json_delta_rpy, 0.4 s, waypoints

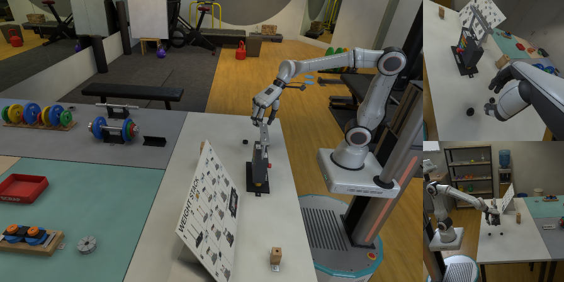R 520 -19 145, 1 2 -100, 78 63 2, 43, tips 22 34 176, 34 98 178, 9 98 177, -14 57 93, -30 55 84. Base. Camera 690 1161 807, 7 -83 -56, -99 -10 3

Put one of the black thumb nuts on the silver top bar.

{"arm": {"position": {"x": -18.9, "y": -31.3, "z": -67.6}, "rotation": {"roll": 0.1, "pitch": -0.7, "yaw": 6.2}, "grip": 0.34, "thumb": {"thumb_x": 0.0, "thumb_y": -1.0, "thumb_z": 0.0}, "index": {"index_x": -0.3, "index_y": 1.8, "index_z": 0.5}, "middle": {"middle_x": 0.3, "middle_y": 1.9, "middle_z": 0.5}, "ring": {"ring_x": 0.2, "ring_y": 0.1, "ring_z": 1.4}, "little": {"little_x": 0.2, "little_y": 0.3, "little_z": 0.6}}, "base": {"forward": -0.2, "left": -0.1, "turn_left": 0.0}}
